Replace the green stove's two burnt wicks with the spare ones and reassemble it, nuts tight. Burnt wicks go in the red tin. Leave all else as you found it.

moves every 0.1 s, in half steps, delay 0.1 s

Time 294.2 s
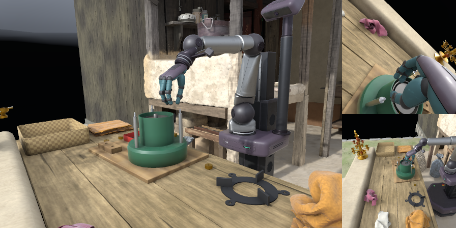C511 R509526452494600494427491432026t515526624i524568625m506567625r490541564l479539557e598473531

R604550434496500505500r500500502
R601556435496498505500e548504501
R599560436496498505500r500499501l500500501
R598564438496498505500
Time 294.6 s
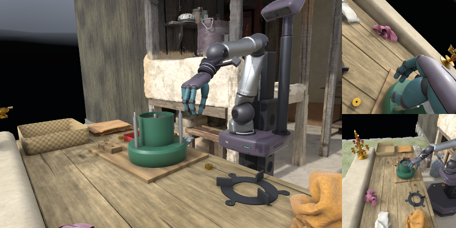C511 R527535441491599491428487432026t515526624i524568625m506567625r490541566l478539559e606473532

R597568439496500505500
R597570439496500505500
R594572440496500505500
R592574439496498505500
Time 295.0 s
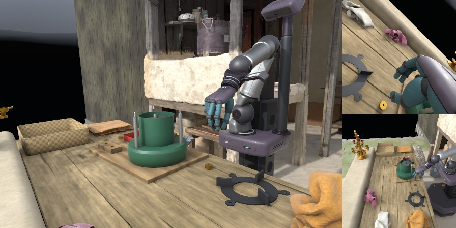C511 R545547430488599489428483432026t515526624i524568625m506567625r490540566l478539559e617477526

R592578441496498503500
R588582444496498503500
R584582449496500503500
R566574458496500503500
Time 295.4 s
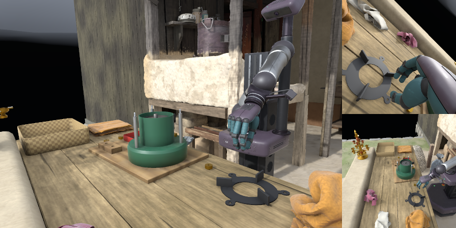C511 R561560419485598487429480432026t515526624i524568625m506567625r490540566l478539559e629485517

R547560471
R523538484
R508518493498500499500
hold
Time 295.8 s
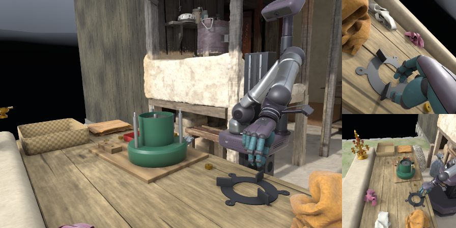C511 R567568415484598485429479432026t515526624i524568625m506567625r490540566l478539559e635490513

R497502501
hold
Ri500500501
Rt500496501i499505502m500496498
Rt500485502i498518503m499484486
Rt500472501i496529500m499477469
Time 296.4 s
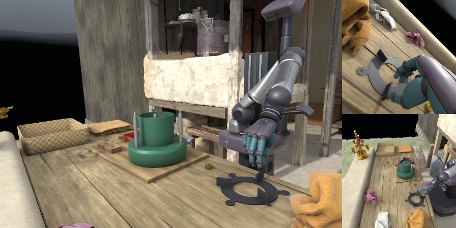C511 R567568415485598485429478433029t515524625i523571626m506565623r490540566l478539559e635490513

Rt500468498i495530497m501482457
Rt501476497i494520496m501493467
Ri495509497m501499483
Rt500495499m500501494
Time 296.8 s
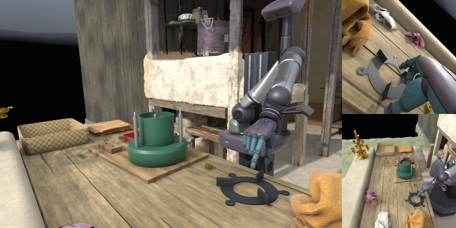C511 R567568415485598485429479433069t515490624i517605624m506543578r490540566l478539559e635490513

Rm500500497
Rt500501500i500499500
Rt500513502i500482502
R496504500t500514502
